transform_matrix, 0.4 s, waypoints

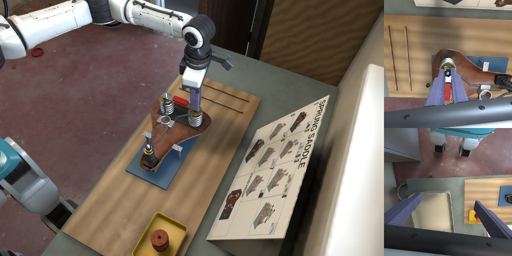R 342 -7 389, 0 0 -100, 0 100 0, 128. L 405 586 166, 0 0 -100, 37 -93 0, 14. Base. Camera 746 100 870, -34 47 -81, 79 61 2
right matrix: -1.000 0.000 0.000 0.342 0.000 1.000 0.001 -0.007 0.000 0.001 -1.000 0.389; gripper: 0.128
left matrix: 0.930 0.367 0.004 0.405 0.367 -0.930 -0.001 0.586 0.003 0.002 -1.000 0.166; gripper: 0.014
base: 0.000 0.000 0.000

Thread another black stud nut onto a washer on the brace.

right matrix: -1.000 0.000 0.000 0.342 0.000 1.000 0.000 -0.006 0.000 0.000 -1.000 0.389
left matrix: 0.929 0.371 0.004 0.404 0.371 -0.929 -0.001 0.586 0.003 0.002 -1.000 0.165; gripper: 0.029
